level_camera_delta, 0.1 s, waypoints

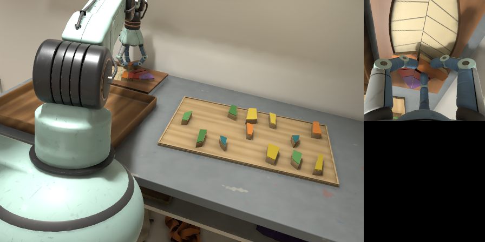R -155 538 1295, -4 100 -4, 60 6 80, 27, tips 0 -22 132, 19 10 132, -18 10 133. Base. Camera 600, 5 51 86, 100 -10 0

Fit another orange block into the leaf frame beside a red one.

R502513494497500502485t500501500i495499497m505500498 B500500500
